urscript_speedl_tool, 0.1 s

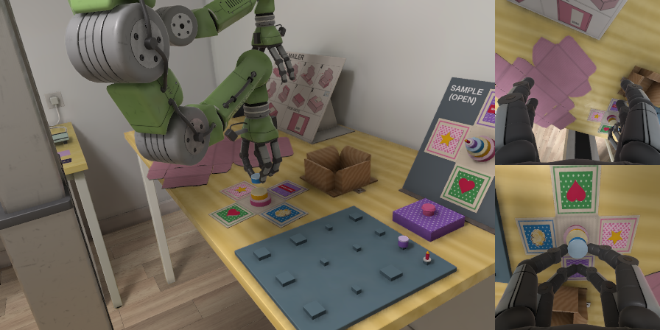R -2 401 879, 1 100 -1, -59 1 80, 24, tips 18 -19 146, 18 21 146, -18 4 146, -18 -6 146. L 46 227 1223, 0 100 0, 73 0 -69, 126, tips 18 74 147, 18 -74 147, -18 -74 147, -18 74 147. Base. Camera 476, -4 39 92, 99 10 0

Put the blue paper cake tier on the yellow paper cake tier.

speedl(in_tool([0.001, 0.000, 0.010, 0.00, 0.00, 0.00]), a=5) # right
rq_move(236) # right
set_thumb([0.000, 0.000, 0.000]) # right
set_index([0.000, 0.000, 0.000]) # right
set_middle([0.000, 0.000, 0.000]) # right
set_ring([0.000, 0.000, 0.000]) # right
speedl(in_tool([0.000, 0.000, 0.000, 0.00, 0.00, 0.00]), a=5) # left
rq_move(0) # left
set_thumb([0.000, 0.000, 0.000]) # left
set_index([0.000, 0.000, 0.000]) # left
set_middle([0.000, 0.000, 0.000]) # left
set_ring([0.000, 0.000, 0.000]) # left
set_base([0.000, 0.000, 0.00])
